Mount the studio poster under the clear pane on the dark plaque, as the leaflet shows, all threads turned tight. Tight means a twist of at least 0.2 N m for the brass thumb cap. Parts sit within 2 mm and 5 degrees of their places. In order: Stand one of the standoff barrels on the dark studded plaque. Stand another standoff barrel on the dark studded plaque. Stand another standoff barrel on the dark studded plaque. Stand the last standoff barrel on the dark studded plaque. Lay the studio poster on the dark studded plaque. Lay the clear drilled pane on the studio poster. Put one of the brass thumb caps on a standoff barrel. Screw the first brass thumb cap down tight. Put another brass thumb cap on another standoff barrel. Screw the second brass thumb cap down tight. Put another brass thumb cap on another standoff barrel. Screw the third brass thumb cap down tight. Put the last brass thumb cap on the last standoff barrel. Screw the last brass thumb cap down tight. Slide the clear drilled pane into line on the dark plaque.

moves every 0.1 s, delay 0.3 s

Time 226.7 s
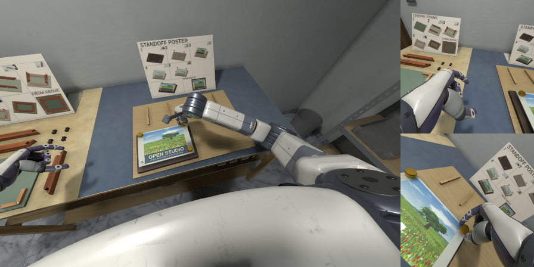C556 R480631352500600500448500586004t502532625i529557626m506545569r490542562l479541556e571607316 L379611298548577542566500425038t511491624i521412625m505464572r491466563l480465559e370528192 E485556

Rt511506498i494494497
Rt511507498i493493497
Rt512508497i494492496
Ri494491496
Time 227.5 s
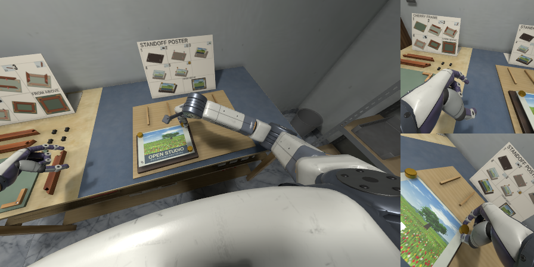C556 R480631353500600500448500586011t513527625i518562626m506545569r490542562l479541556e571607315 L379611298548577542566500425038t511491624i521412625m505464572r491466563l480465559e370528192 E485556

Rt498497500i502503500
Rt492499500i508501500
Rt486503500i512497500
Rt485506500i513494500
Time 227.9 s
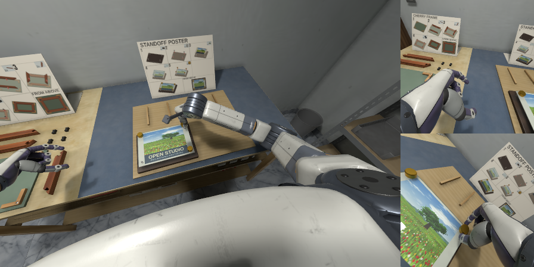C556 R480631352500600500448500586015t517525625i515565626m506545569r490542562l479541556e571607315 L379611298548577542566500425038t511491624i521412625m505464572r491466563l480465559e369528192 E485556

Rt491508499i508493499
Rt499509500i501492499
Rt506511499i496490498
Rt508510499i494489498
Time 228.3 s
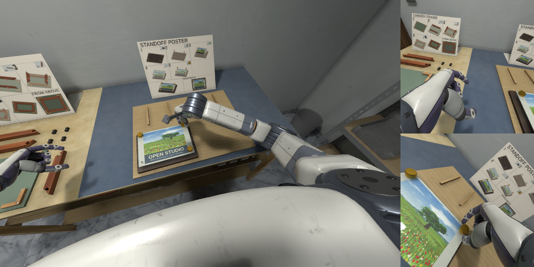C556 R480631352500600500448500586014t504526625i527564626m506545569r490542562l479541556e571607315 L379611298548577542566500425038t511491624i521412625m505464572r491466563l480465559e370528192 E485556

Rt509506499i495492498
Rt509506499
Rt510506499i495493497
Rt510506499i494493497
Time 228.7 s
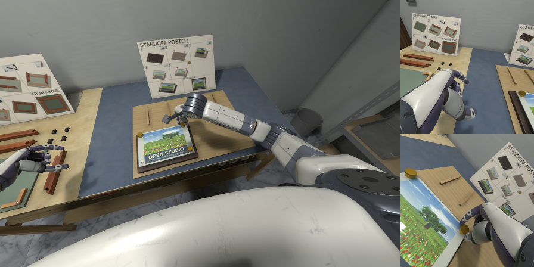C556 R480631352500600500448500586003t502533625i529557626m506545569r490542562l479541556e571607316 L379611298548577542566500425038t511491624i521412625m505464572r491466563l480465559e370528192 E485556

Rt511507498i493494496
Rt511508498i493493497
Rt511509498i494492497
Rt510510497i495491497
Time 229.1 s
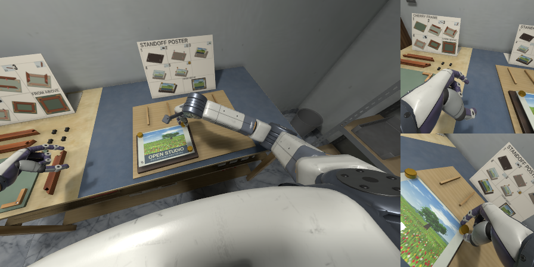C556 R480631352500600500448500586007t505531625i526559626m506545569r490542562l479541556e571607315 L379611298548577542566500425038t511491624i521412625m505464572r491466563l480465559e370528192 E485556

Rt509510497
Rt503499499i498501499
Rt501496500i499504500
Rt499496500i501504500
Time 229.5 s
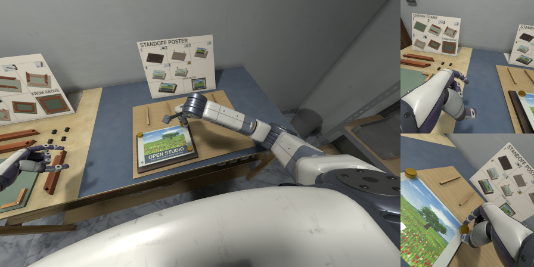C556 R480631352500600500448500586011t513528625i517563626m506545569r490542562l479541556e571607315 L379611298548577542566500425038t511491624i521412625m505464572r491466563l480465559e369528192 E485556

Rt495498500i506502500
R500500500t489501500i511499500
Rt485505500i514495500
Rt488507500i510493500
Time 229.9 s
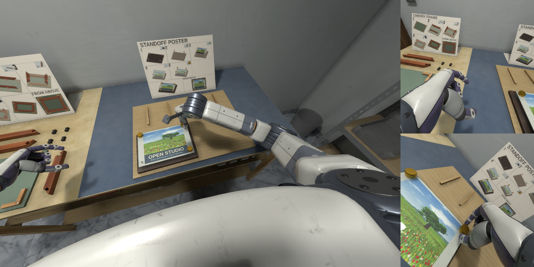C556 R480631352500600500448500586016t516524625i515565626m506545569r490542562l479541556e571607315 L379611298548577542566500425038t511491624i521412625m505464572r491466563l480465559e369528192 E485556

Rt496508500i504492500
Rt504510499i498491498
Rt508511499i494489497
Rt509507500i495492498
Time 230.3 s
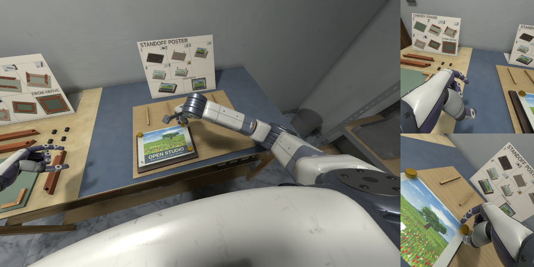C556 R480631352500600500448500586012t502527625i530562626m506545569r490542562l479541556e571607315 L379611298548577542566500425038t511491624i521412625m505464572r491466563l480465559e370528192 E485556

Ri495493498
Rt509506499i495493497
Rt510506498i494493497
Rt510506498i493493497
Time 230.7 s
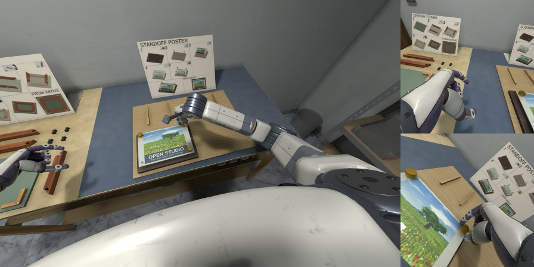C556 R480631352500600500448500586004t503532625i528557626m506545569r490542562l479541556e571607315 L379611298548577542566500425038t511491624i521412625m505464572r491466563l480465559e370528192 E485556

Rt511507498i493493497
Rt511508498i494492497
Rt510510498i495491497
Rt509511497
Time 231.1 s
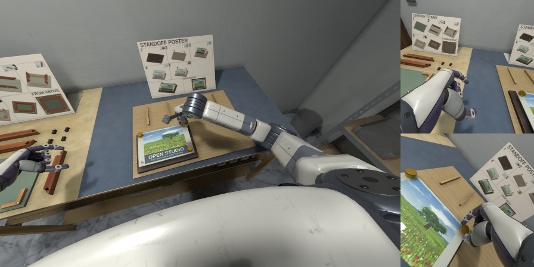C556 R480631352500600500448500585009t507529625i523560626m506545569r490542562l479541556e571607315 L379611298548577542566500425038t511491624i521412625m505464572r491466563l480465559e370528192 E485556

Rt504500499i497500499
Rt502497499i499503499
Rt500496500i499504500
Rt497497500i503503500
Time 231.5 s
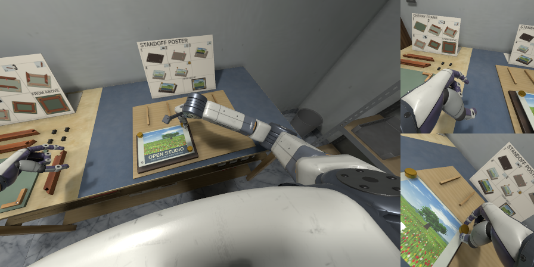C556 R480631352500600500448500586012t516527625i516562626m506545569r490542562l479541556e571607315 L379611298548577542566500425038t511491624i521412625m505464572r491466563l480465559e369528192 E485556

Rt491500500i509501500
Rt486504500i513496500
Rt486507500i513494500
Rt492508500i507493500
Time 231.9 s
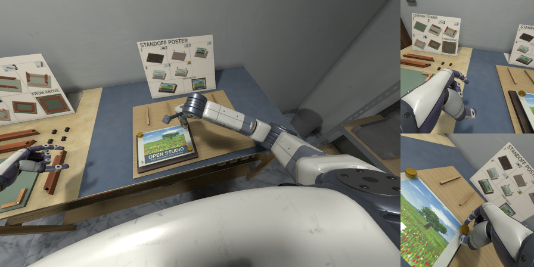C556 R480631352500600500448500586017t515524625i517566626m506545569r490542562l479541556e571607315 L379611298548577542566500425038t511491624i521412625m505464572r491466563l480465559e370528192 E485556

Rt501509500i500491499
Rt507511499i495489498
Rt508510499i494489497
Rt509506499i495493497
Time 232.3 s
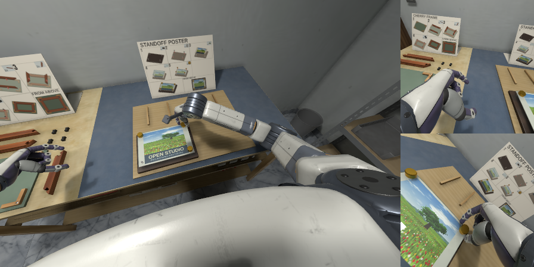C556 R480631352500600500448500586007t500530625i531560626m506545569r490542562l479541556e571607315 L379611298548577542566500425038t511491624i521412625m505464572r491466563l480465559e370528192 E485556

Ri495493497
Rt510505499i494493497
Rt510506498i493494497
Rt511507498i493493497
